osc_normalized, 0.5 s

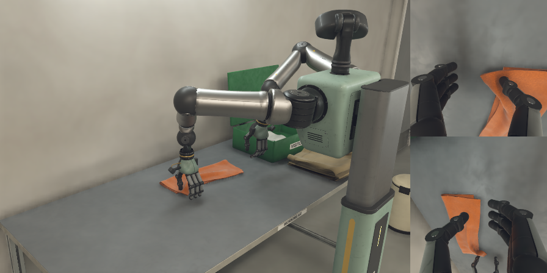R 464 -61 121, 28 4 -96, -96 10 -27, 36, tips 0 -28 145, 23 26 147, 0 26 146, -23 26 147. L 510 303 29, -4 0 -100, 100 -8 -4, 79, tips 0 49 145, 23 -48 147, 0 -47 147, -23 -47 147. Base. Camera -589 1351 814, 65 -68 -34, -72 -70 2

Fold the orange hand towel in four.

[0.000, 0.000, 0.000, 0.000, 0.000, 0.000, -0.53, 0.000, -0.246, 0.021, 0.000, 0.393, -0.047, 0.000, 0.230, 0.021, 0.000, 0.394, -0.047, -0.003, 0.003, 0.001, 0.000, 0.000, 0.000, -0.26, 0.000, 0.000, 0.000, 0.000, 0.000, 0.000, 0.000, 0.000, 0.000, 0.000, 0.000, 0.000, 0.000, 0.000, 0.000]
